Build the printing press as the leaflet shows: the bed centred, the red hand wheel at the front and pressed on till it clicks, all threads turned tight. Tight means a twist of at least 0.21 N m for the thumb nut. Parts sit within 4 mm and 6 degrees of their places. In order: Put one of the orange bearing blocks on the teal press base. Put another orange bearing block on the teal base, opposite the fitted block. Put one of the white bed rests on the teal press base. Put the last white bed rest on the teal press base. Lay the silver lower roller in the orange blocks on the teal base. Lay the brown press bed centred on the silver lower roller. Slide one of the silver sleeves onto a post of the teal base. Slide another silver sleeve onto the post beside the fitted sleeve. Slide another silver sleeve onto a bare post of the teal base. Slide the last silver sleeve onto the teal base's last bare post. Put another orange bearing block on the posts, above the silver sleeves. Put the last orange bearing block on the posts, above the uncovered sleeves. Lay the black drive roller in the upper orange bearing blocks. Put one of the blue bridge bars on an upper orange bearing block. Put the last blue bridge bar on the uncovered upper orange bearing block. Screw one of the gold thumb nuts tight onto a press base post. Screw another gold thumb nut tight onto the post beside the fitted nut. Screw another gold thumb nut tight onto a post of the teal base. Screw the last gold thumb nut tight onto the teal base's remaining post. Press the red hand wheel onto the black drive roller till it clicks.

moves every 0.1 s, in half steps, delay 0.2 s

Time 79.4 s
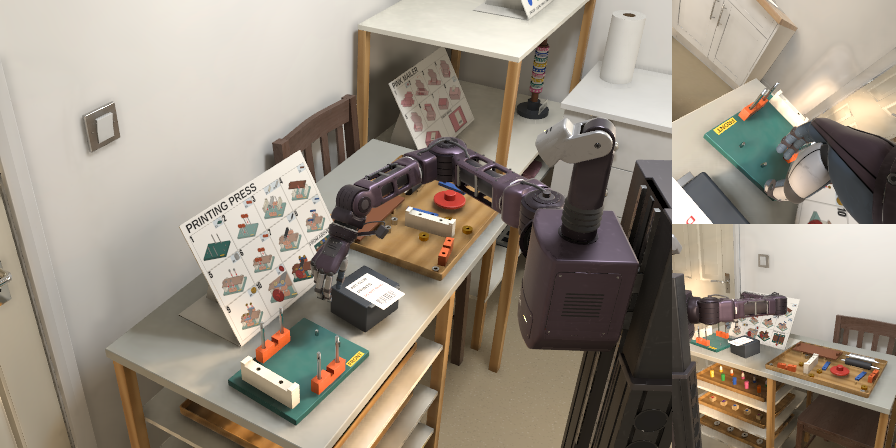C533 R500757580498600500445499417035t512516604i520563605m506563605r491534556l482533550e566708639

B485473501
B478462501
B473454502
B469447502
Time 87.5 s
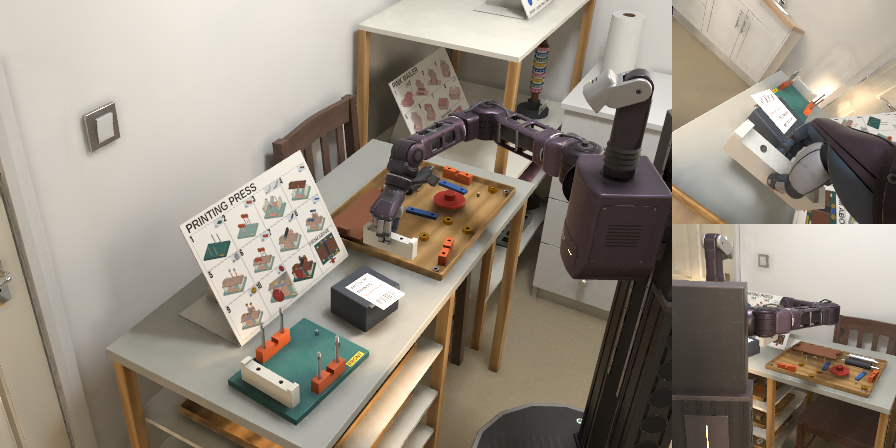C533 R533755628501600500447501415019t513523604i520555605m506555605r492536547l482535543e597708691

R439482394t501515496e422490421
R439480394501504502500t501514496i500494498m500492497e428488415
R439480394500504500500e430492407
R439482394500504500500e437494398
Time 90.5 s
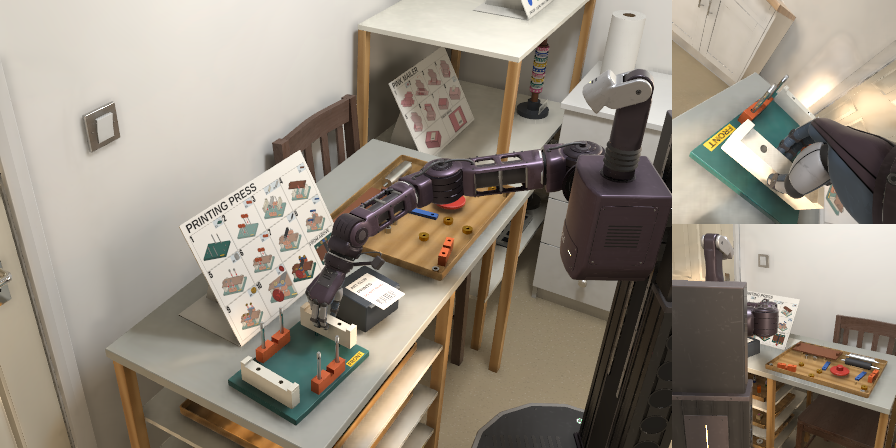C533 R498768568498600500440499420019t513523605i520555605m506555606r492536547l482535543e563716629

R502512499
R502516499
R503516498
R502512499
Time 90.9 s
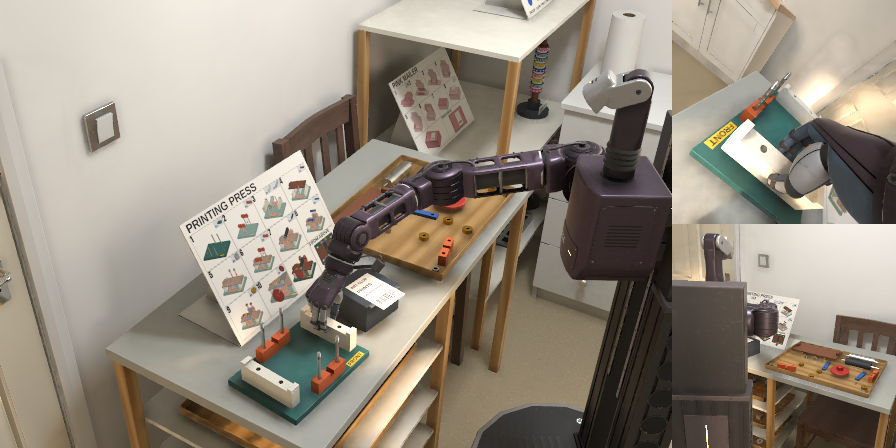C533 R498771568499600500440499420019t513523605i520555605m506555606r492536547l482535543e563717628

R502506499
R502502499
hold
Rt501515495m499491496
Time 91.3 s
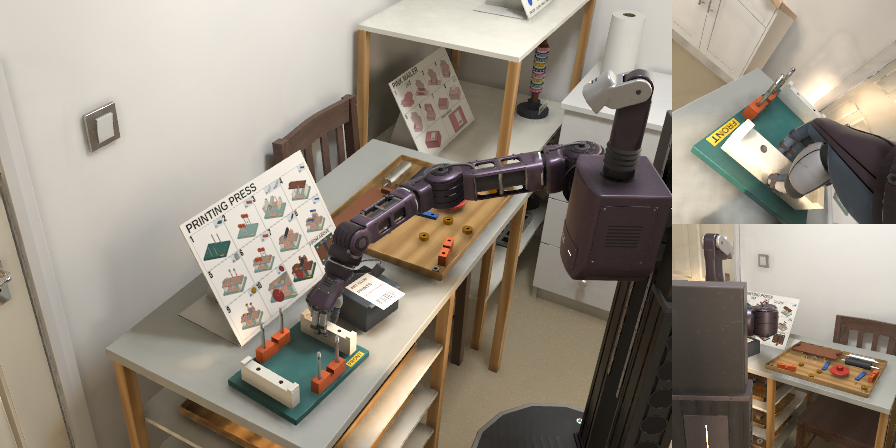C533 R498773568498600500440499420019t513523605i520555605m506555606r492536547l482535543e563719628

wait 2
Rt500508498i500497499m500496498
Rt500500501i500501500m501500500
Rt500498500i500502500m500502500
Rt500496500i500504500m500504500
Rt500493499i500507500m500508500r500500501l500500501
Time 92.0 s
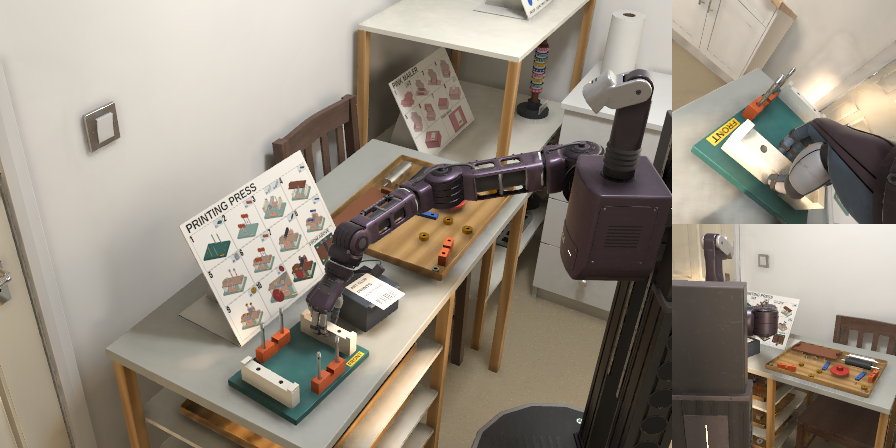C533 R498773568498600500440499420021t513523605i521556605m506556605r492536547l482535543e563719628

R502500499t500494500m500507500r500497503l501498503
Rt500497500i500503500m500504500r500498505l500499504
Rm499500500r500499503l501498504
R502490499r500500502l500499504
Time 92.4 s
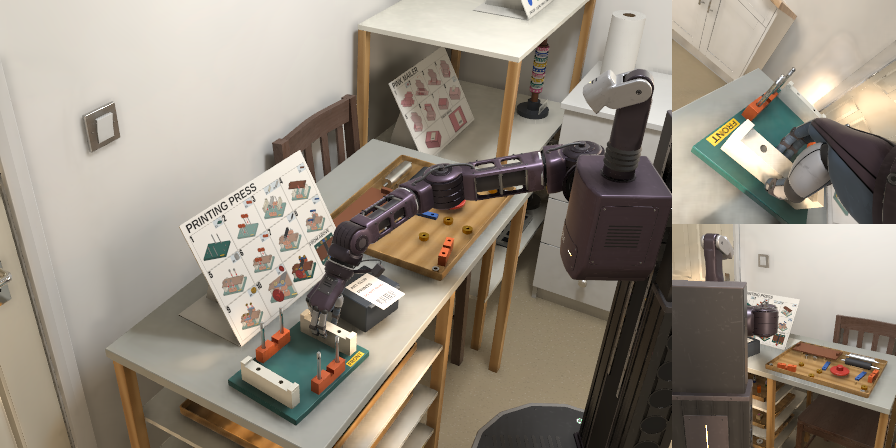C533 R498773568498600500440499420033t513517604i520562605m506563606r492535548l482535544e563719628

R502474499r500501503l500499503
R505448508500502500500e496462524
R510422524500506500500r500500503
R518420552500512500500l501500501
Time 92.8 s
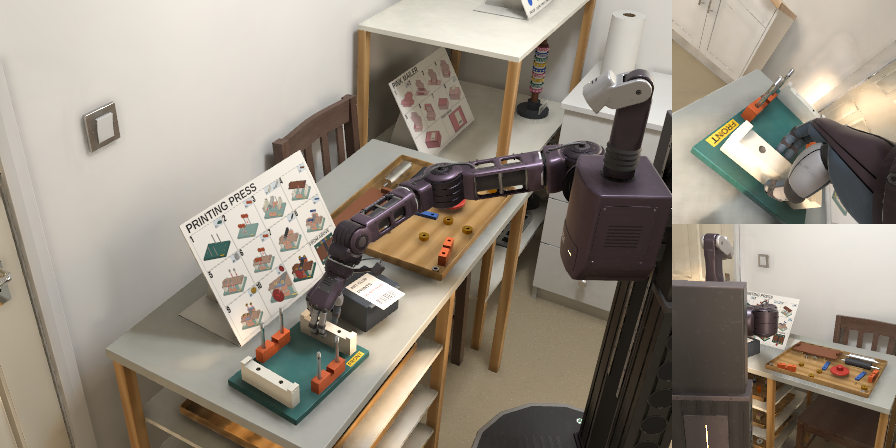C533 R498771568498600500440499420034t512516605i520563605m505563606r492534552l482533548e563718628

R526440583500520500500
R533468606500526500500t500493500i499506500m500506500r500500501
R534490615501528497500e535474613
R537502616501528497500e542482606
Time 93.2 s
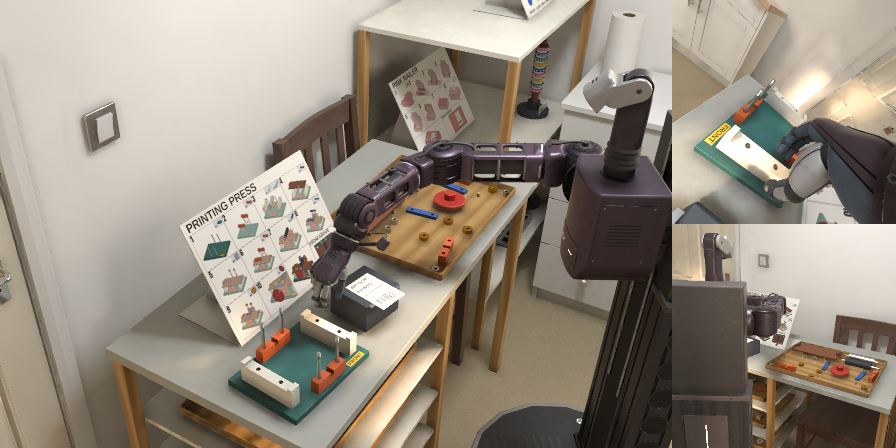C533 R500758577498600500435499424034t512516605i520563605m505563606r492534555l482532550e564709642

R536506614501528497500t500498500i500502500e547490598
R537508616500528500500e554492594
R535506617500528500500
R535508617500526500500
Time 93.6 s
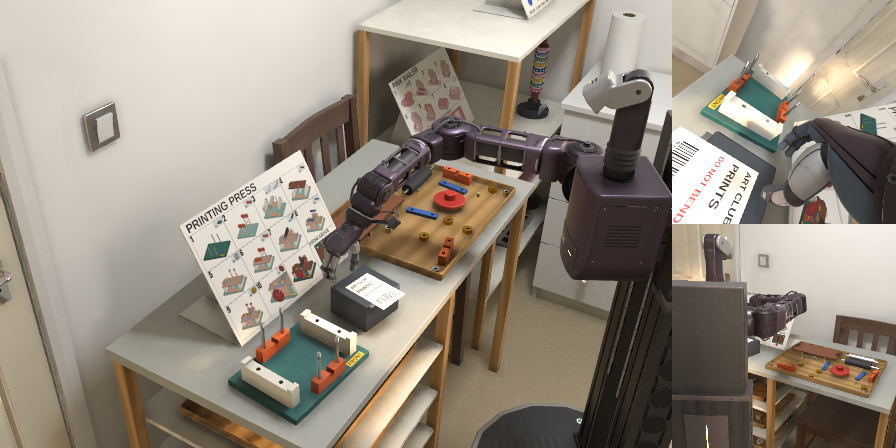C533 R507757600499600501421499438046t512510605i520569605m505569606r492534555l482533550e571705663

R534508615501528497500
R536508614501528497500
R536506614502528499500
R537506616500528500500e572500559
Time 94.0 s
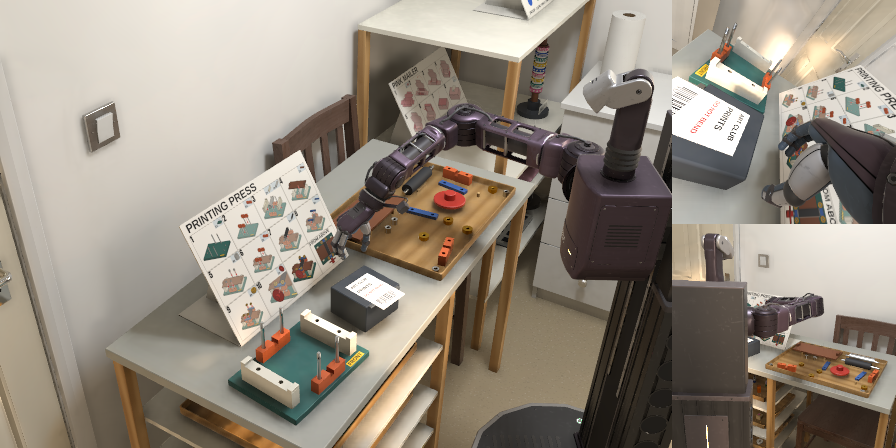C533 R513759623499600500411499454046t512510605i520569605m505569606r492534555l482533550e583705679

R535506617500528500500e571498553
R535506617500528500500e571498545
R534506615502528499500
R535506617502528499500
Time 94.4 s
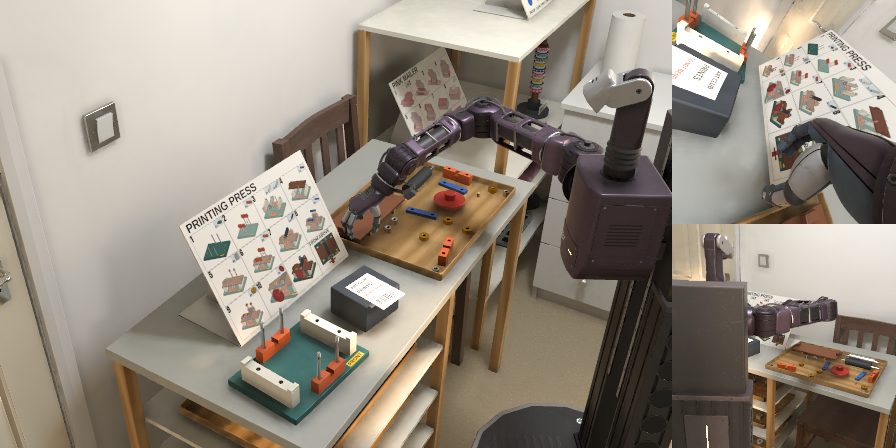C533 R520761649499600500404499473046t512510605i520569605m505569606r492534555l482533550e600705693

R534506615502528499500
R535506617500528500500
R534506615500528500500
R534508615500528500500
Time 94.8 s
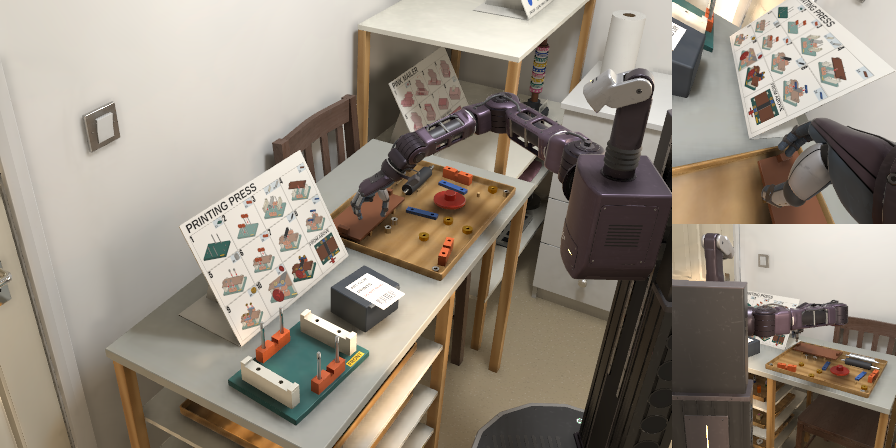C533 R525762669499600501401500489046t512510605i520569605m505569606r492534555l482533550e609706698

R535508617500530500500
R534506618502530499500
R535506617502528499500
R535506617500528500500
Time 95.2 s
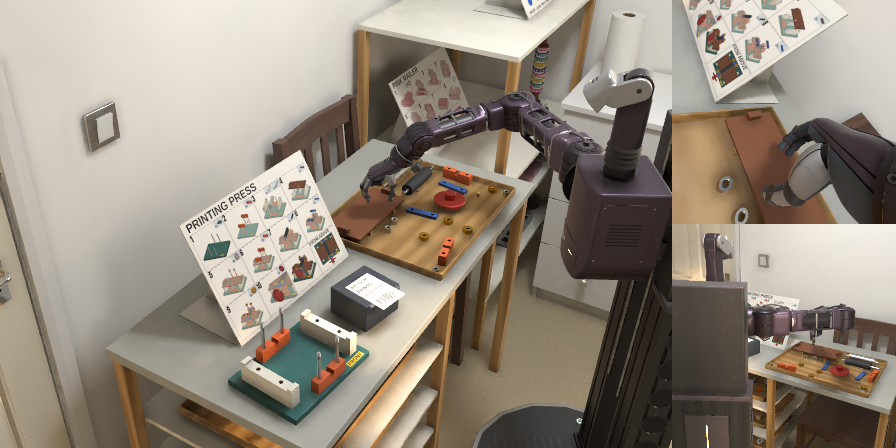C533 R531763691499600500400499508046t512510605i520569605m505569606r492534555l482533550e620707701

R534506615500528500500
R534506615500528500500
R534506615502528499500
R534506615502528499500
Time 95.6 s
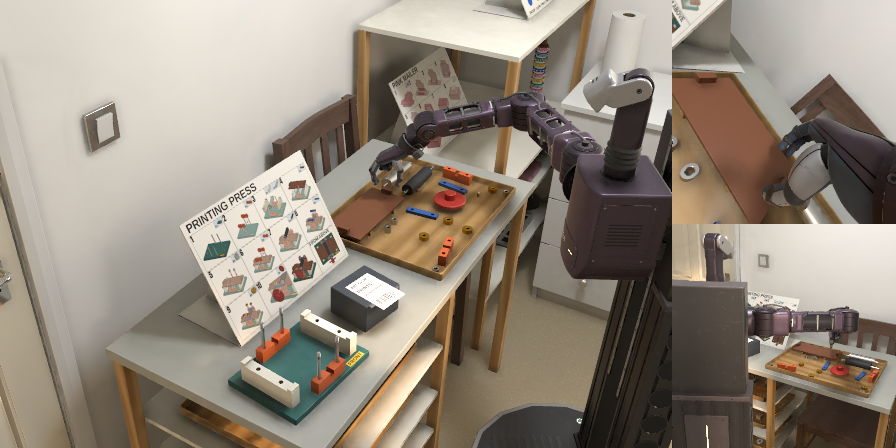C533 R538765714500600500404500527046t512510605i520569605m505569606r492534555l482533550e626707703

R533508614502528499500
R529514602501526502500
R525520586501522502500e467506497
R518522559503516501500
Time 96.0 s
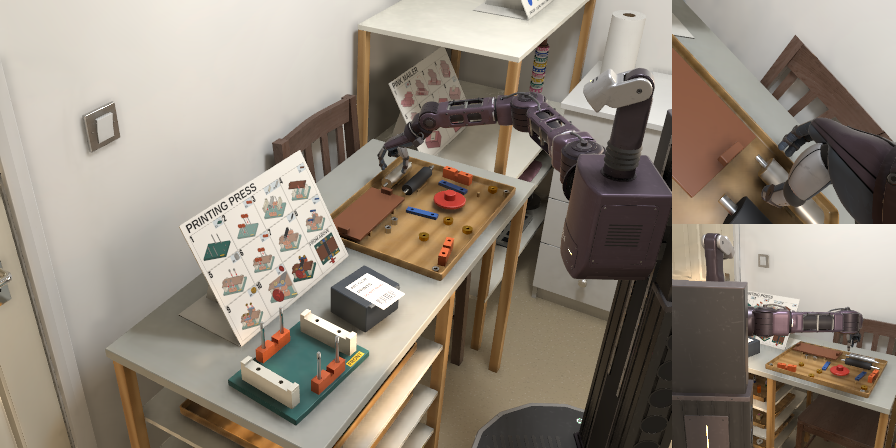C533 R544766737501600499410501544046t512510605i520569605m505569606r492534555l482533550e626708702

R510520534
R506518513502504499500
hold
hold
